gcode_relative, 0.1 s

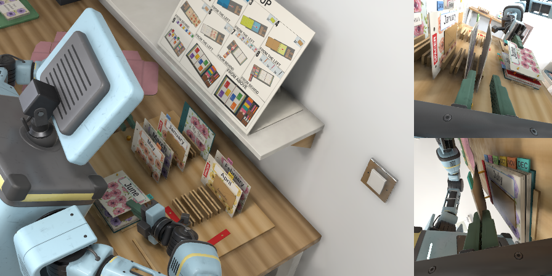R 334 -73 73, -18 96 -20, 0 -21 -98, 1. L 477 205 74, -3 -99 -17, -99 0 15, 24. Base. Camera -156 -919 1380, 45 53 -72, 82 -56 10

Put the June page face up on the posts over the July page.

T1 G91 G1 X-0.3 Y0.1 Z-3.1 A-0.7 B-0.1 C0.0 S0.3
T2 G91 G1 X0.1 Y-8.3 Z-1.0
